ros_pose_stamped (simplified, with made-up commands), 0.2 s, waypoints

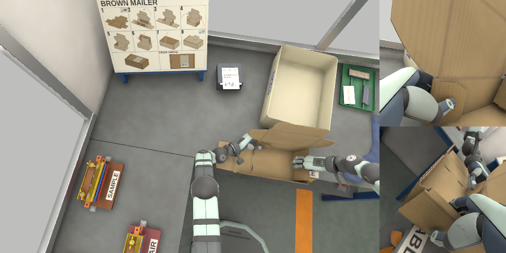R 537 -144 851, 0 -2 -100, 13 99 -2, 32, tips 13 30 103, 18 73 106, 3 75 105, -11 75 102. L 608 38 860, -2 -93 -36, -96 13 -27, 1, tips 16 -35 102, 20 -51 106, 4 -46 104, -10 -42 101. Base. Camera 304 302 1827, 32 6 -94, 17 -98 0
right_pose: {position: {x: 0.5367, y: -0.1440, z: 0.8514}, orientation: {x: -0.064, y: -0.998, z: 0.008, w: 0.002}}
right_gripper: {position: 0.0319}
right_thumb: {thumb_x: 0.0126, thumb_y: 0.0296, thumb_z: 0.1034}
right_index: {index_x: 0.0181, index_y: 0.0734, index_z: 0.1057}
right_middle: {middle_x: 0.0034, middle_y: 0.0748, middle_z: 0.1054}
right_ring: {ring_x: -0.0106, ring_y: 0.0746, ring_z: 0.1024}
left_pose: {position: {x: 0.6080, y: 0.0377, z: 0.8597}, orientation: {x: 0.486, y: -0.668, z: 0.448, w: 0.342}}
left_gripper: {position: 0.0010}
left_thumb: {thumb_x: 0.0158, thumb_y: -0.0346, thumb_z: 0.1016}
left_index: {index_x: 0.0205, index_y: -0.0508, index_z: 0.1059}
left_middle: {middle_x: 0.0038, middle_y: -0.0457, middle_z: 0.1043}
left_ring: {ring_x: -0.0098, ring_y: -0.0421, ring_z: 0.1006}
base: {forward: 0.0000, left: 0.0000, turn_left: 0.000}

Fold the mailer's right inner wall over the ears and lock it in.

right_pose: {position: {x: 0.5304, y: -0.1437, z: 0.8567}, orientation: {x: -0.138, y: -0.990, z: 0.013, w: 0.006}}
right_gripper: {position: 0.0288}
right_thumb: {thumb_x: 0.0143, thumb_y: 0.0319, thumb_z: 0.1028}
right_index: {index_x: 0.0179, index_y: 0.0730, index_z: 0.1058}
right_middle: {middle_x: 0.0033, middle_y: 0.0736, middle_z: 0.1053}
right_ring: {ring_x: -0.0106, ring_y: 0.0724, ring_z: 0.1024}
left_pose: {position: {x: 0.6067, y: 0.0381, z: 0.8548}, orientation: {x: 0.487, y: -0.670, z: 0.443, w: 0.342}}
left_gripper: {position: 0.0000}
left_thumb: {thumb_x: 0.0135, thumb_y: -0.0623, thumb_z: 0.0845}
left_index: {index_x: 0.0166, index_y: -0.0280, index_z: 0.0958}
left_middle: {middle_x: 0.0037, middle_y: -0.0351, middle_z: 0.0993}
left_ring: {ring_x: -0.0098, ring_y: -0.0401, ring_z: 0.0996}
base: {forward: 0.0001, left: 0.0000, turn_left: 0.000}
